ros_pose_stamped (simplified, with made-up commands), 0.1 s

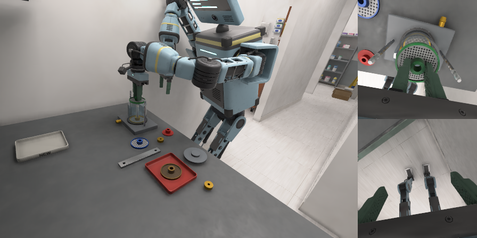R 358 -71 118, 0 0 -100, 0 -100 0, 110. L 564 116 147, 0 1 -100, 30 -95 0, 24. Base. Camera 737 905 461, -41 -79 -46, -91 40 12
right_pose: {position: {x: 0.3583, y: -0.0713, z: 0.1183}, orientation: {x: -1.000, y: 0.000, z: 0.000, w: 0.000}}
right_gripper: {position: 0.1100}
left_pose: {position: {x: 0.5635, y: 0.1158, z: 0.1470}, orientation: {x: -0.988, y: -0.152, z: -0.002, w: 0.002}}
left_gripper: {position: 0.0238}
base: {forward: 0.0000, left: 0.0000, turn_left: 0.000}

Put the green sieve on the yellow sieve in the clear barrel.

right_pose: {position: {x: 0.3585, y: -0.0712, z: 0.1181}, orientation: {x: -1.000, y: 0.000, z: 0.000, w: 0.000}}
left_pose: {position: {x: 0.5622, y: 0.1163, z: 0.1268}, orientation: {x: -0.988, y: -0.152, z: -0.002, w: 0.003}}
left_gripper: {position: 0.0000}
base: {forward: 0.0001, left: 0.0002, turn_left: 0.000}
